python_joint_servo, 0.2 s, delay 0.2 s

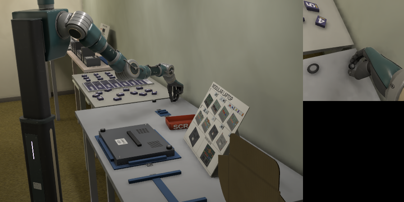R joints 38 19 -2 44 21 -47 -8, 685 -350 15, -1 1 -100, 99 -12 -1, 24, tips 15 28 125, 23 66 126, 6 67 126, -10 40 66, -22 39 59. Torso joints 813. Base. Camera -1531 -1275 704, 86 42 -28, 42 -91 -4
arm.servo_j([0.655, 0.336, -0.030, 0.772, 0.370, -0.817, -0.135])
arm.gripper.move(0.024)
arm.move_thumb(0.015, 0.028, 0.125)
arm.move_index(0.023, 0.066, 0.126)
arm.move_middle(0.006, 0.067, 0.126)
arm.move_ring(-0.010, 0.040, 0.066)
arm.move_little(-0.022, 0.039, 0.059)
torso.move(0.813)
base.move(0.000, 0.000, 0.000)

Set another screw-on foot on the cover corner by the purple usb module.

arm.servo_j([0.655, 0.336, -0.030, 0.770, 0.370, -0.817, -0.135])
arm.gripper.move(0.003)
arm.move_thumb(0.015, 0.032, 0.124)
arm.move_index(0.024, 0.057, 0.125)
arm.move_middle(0.006, 0.063, 0.125)
arm.move_little(-0.021, 0.040, 0.059)
